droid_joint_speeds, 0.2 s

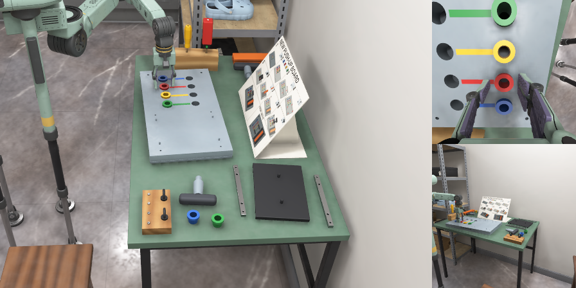R joints -50 103 84 131 77 86 19, 568 -106 65, 0 0 -100, -98 18 0, 54. Torso joints 606. Base. Camera 90 -1765 1197, 31 70 -64, 93 -35 6

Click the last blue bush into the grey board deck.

[0.03, 0.04, -0.08, -0.03, -0.09, 0.04, -0.02, 0.55, 0.000, 0.000, 0.000, 0.00]
